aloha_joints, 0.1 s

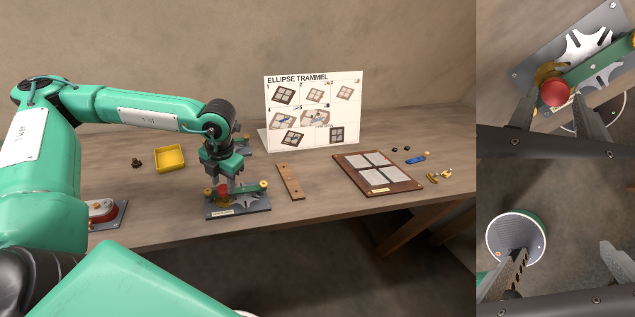R joints 18 129 13 104 -43 108 -159, 340 -449 1262, 0 0 -100, 0 -100 0, 110. L joints 106 55 -99 132 -80 87 -115, 418 211 935, 0 0 -100, -20 -98 0, 45. Torso joints 533. Base. Head 24 41. Camera 129 34 1332, 68 31 -66, 41 -91 0
[1.854, 0.956, -1.725, 2.303, -1.402, 1.520, -2.009, 0.41, 0.323, 2.252, 0.230, 1.823, -0.745, 1.887, -2.783, 1.00, 0.533, 0.000, 0.000, 0.000, 0.421, 0.721]

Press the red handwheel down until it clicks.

[1.852, 0.955, -1.726, 2.300, -1.401, 1.519, -2.011, 0.48, 0.323, 2.251, 0.229, 1.825, -0.746, 1.886, -2.782, 1.00, 0.533, 0.000, 0.000, 0.000, 0.420, 0.721]
